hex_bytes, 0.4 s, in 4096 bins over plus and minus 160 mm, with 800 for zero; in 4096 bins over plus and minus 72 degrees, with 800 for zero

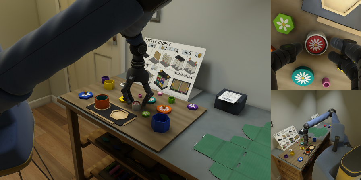R 17 491 920, 0 100 1, -90 0 44, 50, tips 0 -37 177, 15 36 179, -15 35 178. Base. Camera 545, 1 42 91, 100 -2 0

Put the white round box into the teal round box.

800800800800800800BBC8008508018007B88018007C2801800800800
